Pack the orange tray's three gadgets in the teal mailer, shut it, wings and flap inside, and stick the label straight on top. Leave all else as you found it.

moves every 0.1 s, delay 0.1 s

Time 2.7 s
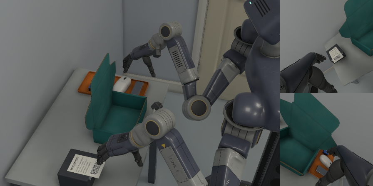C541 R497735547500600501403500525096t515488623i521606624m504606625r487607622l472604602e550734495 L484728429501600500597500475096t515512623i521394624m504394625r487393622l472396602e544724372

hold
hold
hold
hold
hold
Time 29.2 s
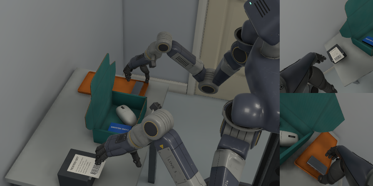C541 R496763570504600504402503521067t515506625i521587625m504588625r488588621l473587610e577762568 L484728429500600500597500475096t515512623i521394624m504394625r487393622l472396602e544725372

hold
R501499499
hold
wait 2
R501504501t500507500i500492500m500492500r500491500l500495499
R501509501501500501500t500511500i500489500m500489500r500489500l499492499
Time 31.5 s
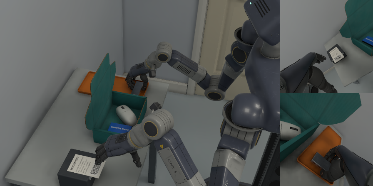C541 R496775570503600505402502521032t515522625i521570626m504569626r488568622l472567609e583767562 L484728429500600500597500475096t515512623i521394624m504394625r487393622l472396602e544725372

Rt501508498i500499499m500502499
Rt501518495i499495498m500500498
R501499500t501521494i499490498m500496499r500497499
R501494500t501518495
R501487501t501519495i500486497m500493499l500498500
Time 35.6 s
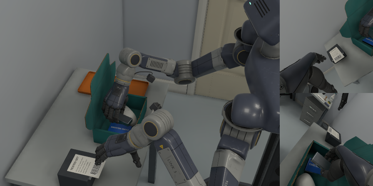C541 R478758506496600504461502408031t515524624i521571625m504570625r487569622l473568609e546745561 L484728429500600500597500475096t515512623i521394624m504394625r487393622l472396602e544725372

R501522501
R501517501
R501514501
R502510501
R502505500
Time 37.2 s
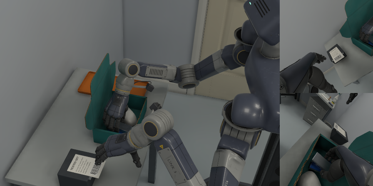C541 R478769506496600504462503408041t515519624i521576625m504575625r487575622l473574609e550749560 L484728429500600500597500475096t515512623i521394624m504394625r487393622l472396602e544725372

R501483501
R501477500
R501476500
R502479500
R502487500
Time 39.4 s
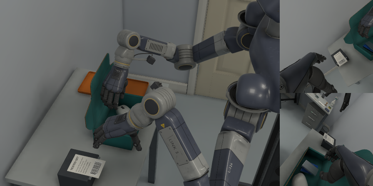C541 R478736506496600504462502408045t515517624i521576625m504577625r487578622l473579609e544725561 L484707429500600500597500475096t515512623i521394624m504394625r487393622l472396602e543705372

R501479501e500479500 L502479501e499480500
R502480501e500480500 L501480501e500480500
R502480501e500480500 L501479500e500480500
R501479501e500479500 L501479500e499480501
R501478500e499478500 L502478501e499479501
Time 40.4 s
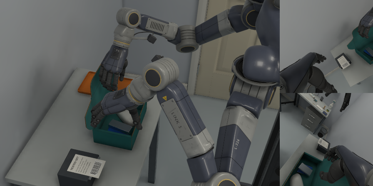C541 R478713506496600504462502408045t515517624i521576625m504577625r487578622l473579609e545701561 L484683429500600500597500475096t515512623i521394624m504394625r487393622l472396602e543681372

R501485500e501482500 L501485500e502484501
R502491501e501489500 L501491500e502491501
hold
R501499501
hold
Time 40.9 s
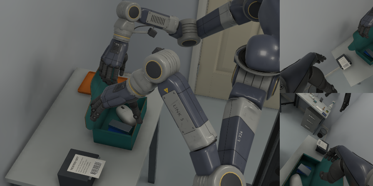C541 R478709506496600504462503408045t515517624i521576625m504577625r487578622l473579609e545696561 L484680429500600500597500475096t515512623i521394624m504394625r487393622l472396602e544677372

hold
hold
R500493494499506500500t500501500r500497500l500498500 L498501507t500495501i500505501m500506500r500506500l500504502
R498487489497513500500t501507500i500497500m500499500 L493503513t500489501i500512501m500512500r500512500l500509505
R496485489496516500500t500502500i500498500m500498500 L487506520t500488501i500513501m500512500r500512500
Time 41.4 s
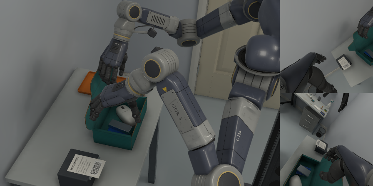C541 R478706503497600503453501412043t515519624i521576625m504577625r487576622l472578609e545696560 L482680431500600500597500475091t515507624i521401626m504400625r488400622l472400605e542676373

R495486493496518500500t500507500i500496500 L483509526t500487500i500511500m500512500r500512500l500506503
R494487498496519500500t500499500i499500500 L480510531t500488500i500511500m500512500r500512500l501509503
R494488502496518500500t500498500m500499500 L480511532t500488500i500511500m500512500r500512500l501510502e475496516
R494490507496518500500i500501500 L480511532t500487500i500511500m500512500r500512500l500510501
R494491510496518500500 L480511531t500499500i500500499m500501500r500505500l500507500
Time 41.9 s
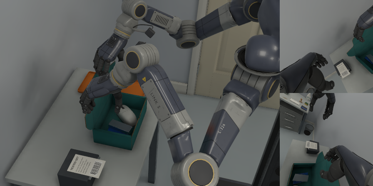C541 R474701502498600497429496430039t515520624i520574625m504575625r487575622l472577609e544696559 L472686445501600500597499475056t515489624i521418626m504417625r488417622l473414609e531675379

R494492515496518500500 L480512531t500492499i500504499m500502499r500505500l500507500
R494493519497518500500 L480512531t500499500i500504500m500504500r500503500l500504500
R494496522497518499500 L480513531t500496500m500505500r500504500l500504500
R495497524496518500500 L480513531t500498500i500503500m500504500r500502500e482499522
R496500528496518500500 L481515530t500489499i500505500e484499522
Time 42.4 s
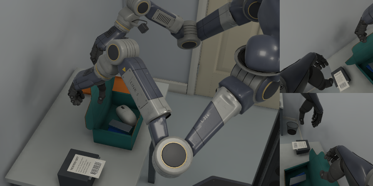C541 R469697512496599490408492462040t515519624i521574625m504574625r487575622l472577609e546698560 L458694463501600500597499475043t515482624i521425625m504424625r488425622l473423609e517675393

R498502531496518500500 L481515530501500501500t500499500i500501500e486501522
R499505534497518500500 L482517530502500501500t500493499i500504500m500503500
R500508536497518499500 L483518529503500501500t500504500i500499500m500501500
R502511538496518499500 L486521527504500501500
R504514540496518500500 L490524524505499501500
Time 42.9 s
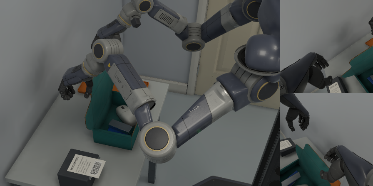C541 R468701531493599484400492496040t515519624i521574625m504574625r487575622l472577609e553703563 L448704479500600504597501475037t515479624i521427625m504426625r488425622l473423609e511677405

R506519541497518500500 L500525518507499501500i500499500
R508522539497517500500e521514504 L510523511509500501500
R508523533498514500500 L517517505510500501500e516521491
R508522526499510500500 L520511503509499501500
R506520517499506500500 L516509503506499501500
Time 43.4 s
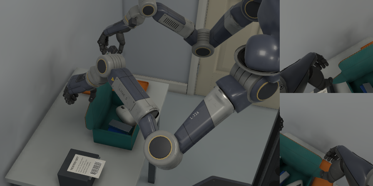C541 R470713550488598482403493524040t515519624i521574625m504574625r487575622l472577609e565711564 L452715486499598519597506476039t515480624i521426625m504426625r488425622l473423609e517688404

R504517511 L509509504503500500500
R502510506 L504506503
hold
R502500500
hold
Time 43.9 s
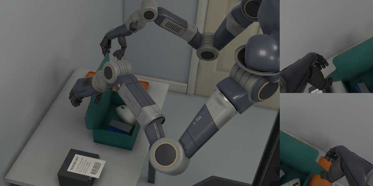C541 R471718553488598482404493526040t515519624i521574625m504574625r487575622l472577609e568713563 L454718487499598522597506477039t515480624i521426625m504426625r488425622l473423609e519691404

hold
hold
hold
L501499499
hold
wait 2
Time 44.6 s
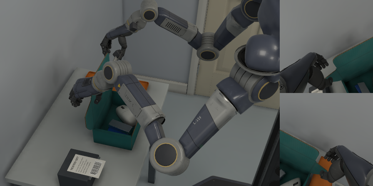C541 R471718553488598482404493526040t515519624i521574625m504574625r487575622l472577609e568713563 L454718487499598522597506477039t515480624i521426625m504426625r488425622l473423609e520691404

R500505500t500505500i500495500m500495500r500494500l500494500 L501504500t500496500i500505500m500504500r500505500l500505500
R500510500 L501510501
R500513499i500495500m500495500r500494500l500494500 L500514500i500505500m500504500r500505500l500505500
R500514500500500500500t500504500i500495500m500495500r500494500l500495500 L500514500t500497500i500505500m500504500r500505500l500505500
R500514500i500495500m500496500r500494500l500495500 L500514500i500505500m500504500r500505500l500505500
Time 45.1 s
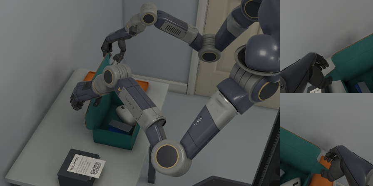C541 R471723553488598482404493526029t515524624i521568625m504568625r487567622l472570609e570714562 L454723487499598521597506477030t515476624i521432625m504431625r488431622l472429609e521694404

R500514500t500504500i500495500m500495500r500494500l500495500 L500514500t500497500i500505500m500504500r500505500l500505500
R500513500t500504500i500495500m500495500r500494500l500495500 L500513500t500497500i500505500m500504500r500505500l500505500
R500511500t500504500i500495500m500495500r500494500l500495500 L500511500t500497500i500505500m500504500r500505500l500505500
R501507500t500504500i500495500m500495500r500494500l500495500 L501507500t500497500i500505500m500504500r500505500l500505500e501500499
R501503500t500504500i500494500m500495500r500494500l500495500 L501503500t500497500i500505500m500504500r500505500l500505500
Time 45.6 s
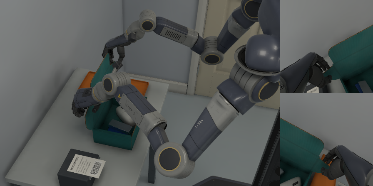C541 R470730553488598482404493526017t515529624i521561626m504561625r487559622l472562609e572716561 L453730487499598521597506477019t515473624i521439625m504437625r488439622l472437609e523697405

R501501500t500504500i500494500m500495500r500494500l500495500 L501501500t500497500i500505500m500504500r500505500l500505500
Rt500505500i500494500m500495500r500495500l500495500 L501501500t500496500i500505500m500504500r500505500l500505500
R501501500t500505500i500494500m500495500l501495500 L501501500t499496500i500506500m500505500r500505500l500505500
R501501500t499505500m500495500l501496500 L501501500t499496500i500505500m500505500r500505500l500505500
R501501499t499505500 Lt500496500m500505500
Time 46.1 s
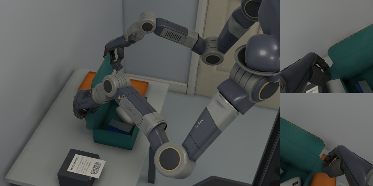C541 R470731553488598482404493526001t515536625i521552626m504553625r487552622l473554609e573716560 L453731487499598522597506477006t515467624i521447626m504444625r488447622l472445609e523696405

R502501499500501499500t500504499i500496499m500500499r500498499l500495500 L502501500501499500500t500496500m500505500
R503501499499506498500t501508497i499494498m500500499r501497499 L503501500500494499500t500496500
R504501499499512497500t502513495i499492497m500498498 L504500500500488497500t500499500i500503499m499500500r500503500l501503500
R505501498498516496500 L505499500499484495500t501495498i500505498m500500499r500502499l501504500
R505500497498518495500t501514495i499492497m500497499 L506500500499483495500t501490496i499507497m500502498r500503499
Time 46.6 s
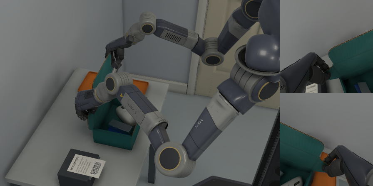C541 R472731552490598482409498541000t515537624i521550626m504552624r488551622l472549609e572716559 L454731486500598521600502492001t515465624i521450625m504448625r487449622l472449609e523698408

R505500497497518495500 L506500501500482495500t502487496i499507498r501504498l500502500
R505500497497518496500r500496498 L506499501501482495500r501504498e493499513
R505500496497518496500t502514495i500493497 L507499501501482494500
R504500495496518496500 L507499502501482494500
R504500495495518496500 L507499503501482495500
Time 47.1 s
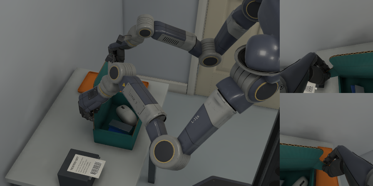C541 R474731551491598480428508569000t514537624i521550625m504552625r487552622l472549609e567715556 L457731486502597523596492525000t514464624i521451625m504448624r487448622l472451609e520698415

R504500495495518496500 L507499504502482495500
R504499494495518497500 L506499504502482495500
R504499494495518497500 L506499504503482495500e494497515
R503500494495518497500 L506499504503482495500
R503500494495517498500e489494497 L507500504503483495500
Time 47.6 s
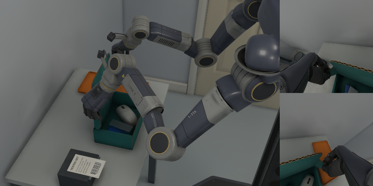C541 R475731549489596475456518588000t515537624i522551626m504552625r487551622l472549609e562713553 L459731487502596527581482555000t514463624i521450626m504448624r487449622l472451609e518698422

R504500493495517499500t503513496i499491497e491496497 L507499505504483496500
R504500493495518500500 L507500505505482497500
R504500493494518501500 L508500504505482498500
R505501492494518502500 L508500504506482499500
R506502492494517503500 L509501504507483500500
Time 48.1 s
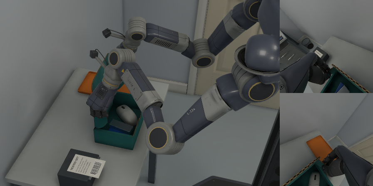C541 R477731546479593471487527595000t516537625i522551626m504551625r487550621l472549609e560712550 L462731489496593535558473577000t515463624i521449626m504448624r488450622l472451609e518701428

R507502491495517505500 L510501505507483502500
R507503491495516506500t501514495r500499500 L511502504507483503500e507508504
R508503491495516507500 L512503504508484504500
R510504491496515510500 L513504503509485506500i499509496r500501499
R512506490498513512500 L515506502508487509500
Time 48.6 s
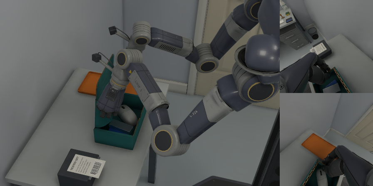C541 R480732543462588472511534593000t516536625i522551626m504551624r487550622l472549609e563715546 L466732491479588543536466587000t515464624i521449626m504448624r488450621l472451609e522705430

R515509490500509515500 L517509500507491513500
R517512491502505517500 L519512499507494515500
R518515492503501517500 L519515497506499516500
R517516493505497515500 L518517496504503516500e547521483
R516518495506494514500 L517519495502506515500e556520486
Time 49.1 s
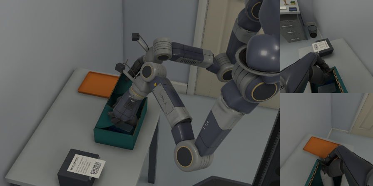C541 R488738540434572481510534593000t516536625i522551626m504551624r487550622l473549609e588724542 L475738489451572549536466587000t515464624i520450625m504449624r487450621l472451609e544718424

R514518496507493513500 L515520495501507514500e571520497
R511515496506494511500 L512517496500506512500i500507498m500501500r500501500e563513503
R508511496505495508500 L508511500499504509500e536505500
R506509497504496506500 L505508502499503508500e507498488
R505508497503497504500 L505509501500503506500e493495480
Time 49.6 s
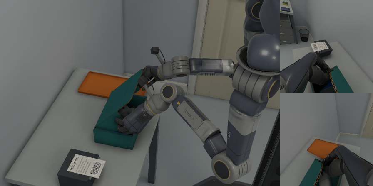C541 R494744540423561482497524597000t516536625i522551626m504551625r487550622l473549609e608724538 L480744487441561552549477584000t515464624i521449626m504448625r487449621l472451609e567723421

R503506496502498502500
hold
hold
hold
Lt502488496
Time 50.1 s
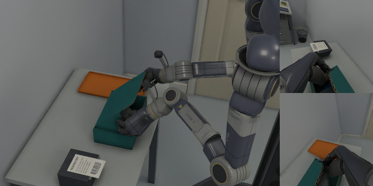C541 R494745540422560483495522597000t516536625i522551626m504551625r487550622l473549609e610724537 L481745487439559553551478583000t515464624i521450626m504448625r487449622l472451609e566722418

Rt502513496i498493497 L502502503t501495499i499503499m500501500
Rt501512496 Lt500501500i500499500m500499500r500499500
Rt501511497i499494498m500498499 Lt500502500i500498500m500498500r500498500l500498500
Rt502510497i499495498 L501501502t500503500i501494502m500496500r500496500l500496500
L502500501t500503500i500494501m500495500r500495500l499495500
Rt502510497i499495498m500499499 L508493499t500508499i501484499m500489500r500487500l499486501
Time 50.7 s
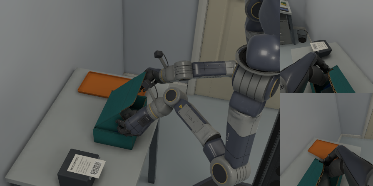C541 R494745540422560483495522597000t515536625i521550626m504551625r487549622l472549609e610724537 L481745487440560553551477583006t515467625i522447626m504445625r487447621l472449609e566722418

Rt502509497i500496499 L513486496t500516500i501477498m500482501r500484500l500478500
Ri500497499m500499500 L513483487t500522500i500470494m500481501r500475500l500476500
Ri500498499 L510483478499501500500t500525500i499475499m500480501r500473500l501472498
L503486470497506500500t500526500i499478501m500478501r501477501l498474496
Rt501509498 L497489467495512500500t500520499i499485502m500475499r500480500l500480494
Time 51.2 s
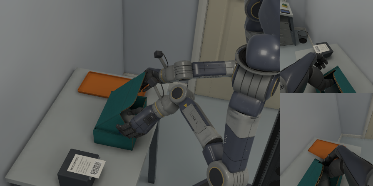C541 R494745539422560482495522597000t516535625i521550625m504551625r487549622l473549609e610724537 L486738481441560554553478582064t515494625i521412624m504419626r487415622l472414609e560716403

L495491475492519500500t500510499r500486500l501489495
L496491486489525500500i500497500
Rt501510497 L497491491488527500500i500497500
L497491493488528500500
L497492494488528500500i500499500e473446469
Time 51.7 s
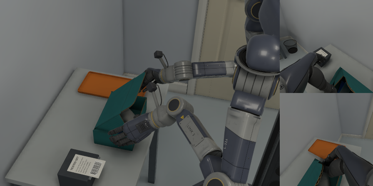C541 R494745539422560482495522597000t515535625i521549625m504551625r487549622l472549609e610724537 L485734471465571562582491557096t515509624i521398625m504398625r487397622l473401605e551695380

L497492495488528500500e469440476
L498491502488528500500e465440487
L501491512488527501500e459442500
L504493523488527501500
L507493532488527500500
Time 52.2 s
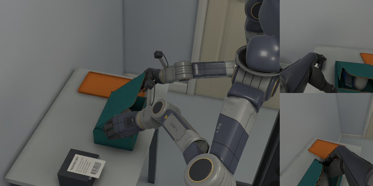C541 R494745539422560482495522597000t515535625i521549625m504551625r487549622l473549609e610724537 L485730471494583555599498514096t515509624i521398625m504398625r487397622l473400605e536669374

L510493541490524500500
L512495547492518500500e456474545
L514498550495510500500e463495548
L515499551e471511546
L514502546e479520541
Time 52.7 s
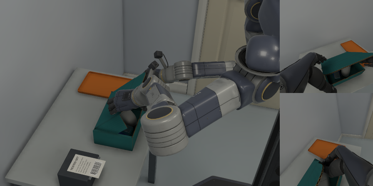C541 R494745539422560482495522597000t515535625i521549625m504551625r487549622l472549609e611724537 L491728496513591539597496476096t515509624i521398625m504398625r487397622l473400605e508654398

L512505538e485519536
L508508526e491515526
L504509515
L503506506
L502502501
